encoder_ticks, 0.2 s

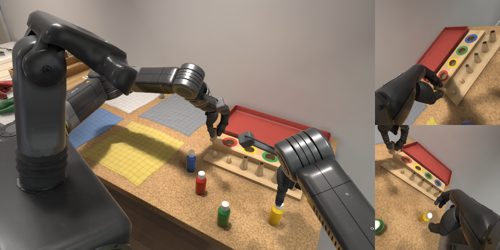R joints 115 58 -82 120 77 -77 48, 506 -189 918, 0 0 -100, 96 29 0, 49, tips 15 15 125, 24 79 125, 6 79 125, -10 40 66, -21 39 60. L joints 106 33 -76 106 62 -91 66, 565 90 902, -1 0 -100, -100 5 1, 8, tips 15 -35 124, 23 -55 125, 6 -61 126, -10 -43 56, -22 -41 51. Torso joints 139. Base. Camera 56 -351 1380, 55 62 -56, 76 -65 3
3356,2709,1120,3419,2927,1173,2594,49,15,15,125,24,79,125,6,79,125,-10,40,66,-21,39,60,3257,2424,1185,3254,2755,1015,2804,8,15,-35,124,23,-55,125,6,-61,126,-10,-43,56,-22,-41,51,139,0,0,2048

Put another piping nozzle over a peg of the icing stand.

3354,2709,1119,3419,2926,1176,2594,50,15,14,125,24,79,125,6,79,125,-10,41,66,-21,39,60,3262,2357,1169,3207,2743,1026,2814,0,15,-42,122,23,-54,124,6,-55,123,-11,-42,57,-21,-41,52,140,0,0,2048
